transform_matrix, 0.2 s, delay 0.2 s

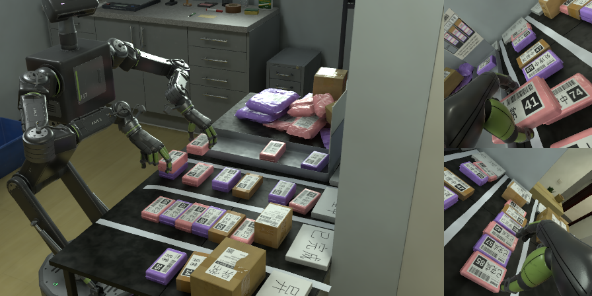R 461 -138 185, 7 0 -100, 100 2 7, 83, tips 15 -2 125, 24 96 126, 6 96 125, -10 40 66, -22 39 59. L 448 208 116, 7 1 -100, -100 -4 -7, 66, tips 15 -4 125, 24 -85 125, 7 -86 125, -11 -42 56, -22 -41 51. Base. Camera 1416 -1481 1073, -41 79 -45, 89 45 -2
right matrix: -0.019 0.997 0.072 0.461 1.000 0.018 0.004 -0.138 0.002 0.072 -0.997 0.185; gripper: 0.083; thumb: 0.015 -0.002 0.125; index: 0.024 0.096 0.126; middle: 0.006 0.096 0.125; ring: -0.010 0.040 0.066; little: -0.022 0.039 0.059
left matrix: 0.044 -0.997 0.070 0.448 -0.999 -0.044 0.009 0.208 -0.006 -0.070 -0.998 0.116; gripper: 0.066; thumb: 0.015 -0.004 0.125; index: 0.024 -0.085 0.125; middle: 0.007 -0.086 0.125; ring: -0.011 -0.042 0.056; little: -0.022 -0.041 0.051
base: 0.000 0.000 0.000

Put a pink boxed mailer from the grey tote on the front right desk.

right matrix: -0.019 0.997 0.072 0.461 1.000 0.018 0.004 -0.139 0.002 0.072 -0.997 0.185; ring: -0.010 0.040 0.065; little: -0.021 0.039 0.059
left matrix: 0.023 -0.997 0.073 0.466 -1.000 -0.023 0.003 0.140 -0.002 -0.073 -0.997 0.081; gripper: 0.051; thumb: 0.016 -0.039 0.120; index: 0.023 -0.067 0.123; middle: 0.006 -0.069 0.122; ring: -0.011 -0.043 0.056; little: -0.021 -0.041 0.052
